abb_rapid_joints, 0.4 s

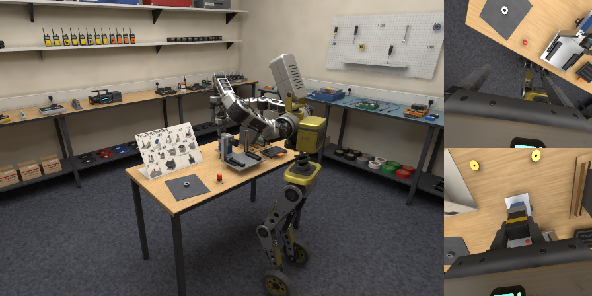R joints 95 3 -105 39 -75 85 49, 595 -74 178, 0 1 -100, -27 -96 -1, 38. L joints 154 57 -120 101 -54 109 -139, 349 300 437, 0 0 -100, 0 -100 0, 110. Torso joints 432. Base. Camera -478 1480 874, 52 -76 -39, -82 -57 -1
T_ROB_R: MoveAbsJ [95.1,3.3,-105.0,38.8,-74.7,84.9,49.4], vmax, fine, tool0;
T_ROB_R: g_MoveTo 37.7;
T_ROB_L: MoveAbsJ [154.0,57.0,-120.5,100.6,-53.7,109.3,-139.3], vmax, fine, tool0;
T_ROB_L: g_MoveTo 110.0;
Set_torso [431.8];
Set_base [0.0,0.0,0.0];

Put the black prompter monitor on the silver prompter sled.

T_ROB_R: MoveAbsJ [94.9,3.5,-105.0,38.8,-74.9,84.2,49.4], vmax, fine, tool0;
T_ROB_R: g_MoveTo 53.7;
